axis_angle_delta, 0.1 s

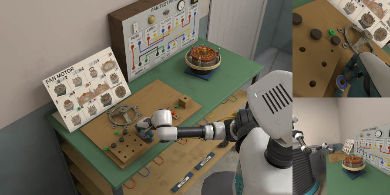R 407 -449 9, 1 0 -100, 76 -65 1, 20, tips 17 22 106, 17 71 108, 6 44 74, -10 40 67, -21 39 60. Base. Camera 255 463 1098, 11 -73 -67, -99 -11 -4

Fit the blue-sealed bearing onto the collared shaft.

position: 0.0 0.0 0.0; gripper: 1.6; thumb: 0.0 0.2 0.0; index: 0.0 -0.5 0.0; middle: 0.0 0.0 0.0; ring: 0.0 0.1 0.0; little: 0.0 0.0 0.0
base: 0.0 0.0 0.0
